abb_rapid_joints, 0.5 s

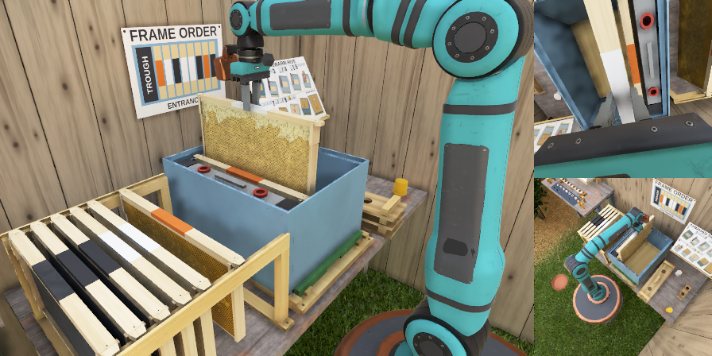R joints 13 2 91 0 87 -5, 665 -135 478, 1 0 -100, 14 99 0, 27. Base. Camera 95 644 716, 50 -75 -44, -83 -55 -1
MoveAbsJ [12.7,1.9,90.5,0.3,87.1,-4.7], vmax, fine, tool0;
g_MoveTo 26.8;
Set_base [0.0,0.0,0.0];

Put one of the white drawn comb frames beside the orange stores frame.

MoveAbsJ [12.4,3.1,103.2,0.0,73.7,-4.7], vmax, fine, tool0;
g_MoveTo 15.9;
